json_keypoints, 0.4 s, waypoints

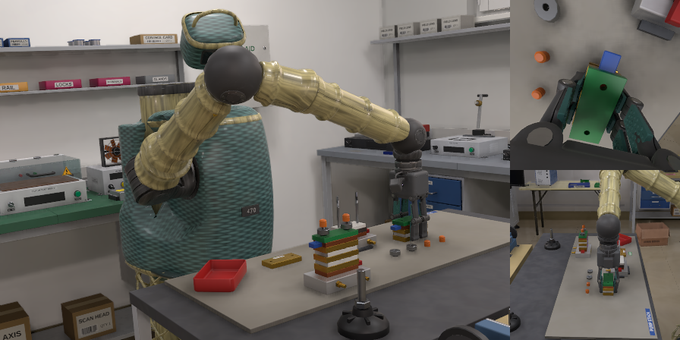R 601 181 28, 0 1 -100, -100 7 0, 40. Camera 1482 -972 410, -78 61 -15, 62 78 -6
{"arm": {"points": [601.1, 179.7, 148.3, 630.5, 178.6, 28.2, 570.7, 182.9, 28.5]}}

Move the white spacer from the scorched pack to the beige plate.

{"arm": {"points": [600.7, 180.0, 147.4, 643.9, 177.8, 27.2, 556.3, 184.1, 27.7]}}
